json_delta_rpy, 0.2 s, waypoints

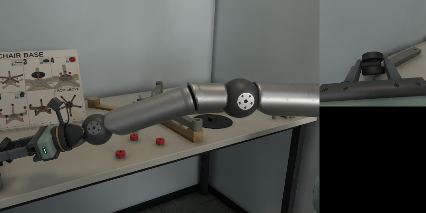R 768 615 95, 75 62 -22, 64 -77 0, 51. Camera 75 974 427, 54 -79 -30, -82 -57 1

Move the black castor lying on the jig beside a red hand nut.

{"arm": {"position": {"x": 2.2, "y": 0.5, "z": -3.0}, "grip": 0.38}}
